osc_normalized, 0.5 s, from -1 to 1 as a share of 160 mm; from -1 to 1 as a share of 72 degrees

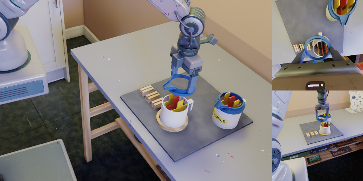R 576 -324 987, 1 0 -100, 8 -100 0, 84. Base. Camera 50 -1026 1687, 34 67 -66, 91 -41 6

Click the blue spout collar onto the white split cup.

[-0.137, -0.121, -0.088, 0.001, -0.001, 0.026, -0.34, 0.000, 0.000, 0.000]
